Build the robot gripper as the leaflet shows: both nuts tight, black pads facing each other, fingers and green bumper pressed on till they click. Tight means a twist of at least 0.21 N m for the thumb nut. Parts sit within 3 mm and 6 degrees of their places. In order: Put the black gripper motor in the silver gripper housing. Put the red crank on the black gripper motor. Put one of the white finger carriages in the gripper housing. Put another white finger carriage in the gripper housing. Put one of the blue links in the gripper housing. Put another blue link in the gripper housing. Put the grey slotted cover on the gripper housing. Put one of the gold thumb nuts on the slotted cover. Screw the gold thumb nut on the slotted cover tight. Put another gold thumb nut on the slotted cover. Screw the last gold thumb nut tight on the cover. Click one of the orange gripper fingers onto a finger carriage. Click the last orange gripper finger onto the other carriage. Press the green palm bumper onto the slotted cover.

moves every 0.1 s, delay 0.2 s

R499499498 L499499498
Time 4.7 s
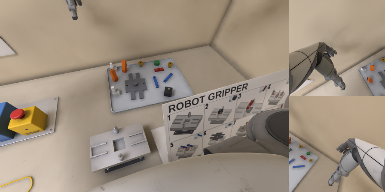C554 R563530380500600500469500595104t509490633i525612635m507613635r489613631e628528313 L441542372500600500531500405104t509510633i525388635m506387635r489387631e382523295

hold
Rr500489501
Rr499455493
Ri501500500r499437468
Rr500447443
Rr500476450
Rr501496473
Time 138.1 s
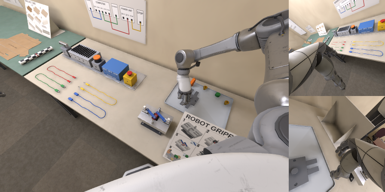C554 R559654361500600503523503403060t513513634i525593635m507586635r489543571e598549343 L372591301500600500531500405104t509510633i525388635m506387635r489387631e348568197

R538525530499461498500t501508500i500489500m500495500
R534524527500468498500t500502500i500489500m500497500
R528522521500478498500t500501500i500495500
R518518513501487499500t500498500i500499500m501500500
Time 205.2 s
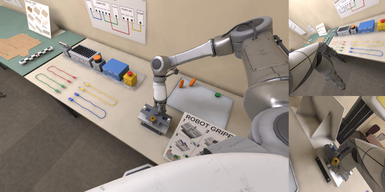C554 R521650341500600500499500400031t515527634i526574635m506574635r489543571e586556348 L372592301500600500531500405104t509510633i525388635m506387635r489387631e348567197

R501499499
R499499499
R491499498
R485500495
R492500491
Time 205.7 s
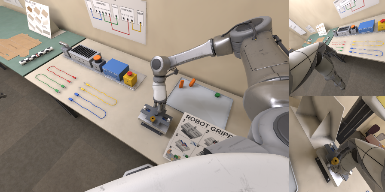C554 R520650341500600500499500400031t515527634i526574635m506574635r489543571e585556348 L372592301500600500531500405104t509510633i525388635m506387635r489387631e348567197

R504499489
R519499492
R527500497
R527500505t501504499
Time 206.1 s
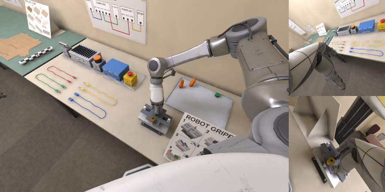C554 R518650338500600501499501400032t514526635i526574635m506574635r489543571e587556348 L372592301500600500531500405104t509510633i525388635m506387635r489387631e349567196

R518500510t501507499
R504500514
R490500514t500501500
R478499509
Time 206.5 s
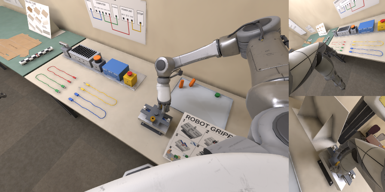C554 R526650341499600500499500400031t515527634i526574635m506574635r489543571e590555346 L372592301500600500531500405104t509510633i525388635m506387635r489387631e348567197

R473499503
R476500495m500492499
R483500488m500495499
R497499484i499494499m500499500
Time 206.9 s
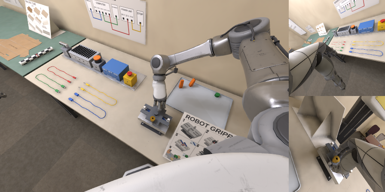C554 R518650344500600500499500400034t515527634i527580636m507576636r489543571e583557349 L372592301500600500531500405104t509510633i525388635m506387635r489387631e348567197

R511499484i500499500m500501500
R523499490
R529500497
R527500505
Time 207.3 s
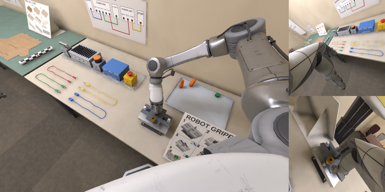C554 R518650338500600501499501400031t515526634i526574635m507574635r489543571e587556348 L372592301500600500531500405104t509510633i525388635m506387635r489387631e349567196

R518500510t501507499
R503499514
R490500514t500501500
R478499509
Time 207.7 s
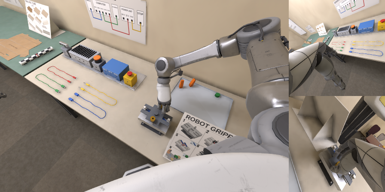C554 R526650341499600500499500400031t515527634i526574636m507574635r489543571e591556346 L372592301500600500531500405104t509510633i525388635m506387635r489387631e348567197

R472499503t500499500e474502510
R475500495m499493498e478502508
R483500488m499495499
R498500484i498494499m500499500
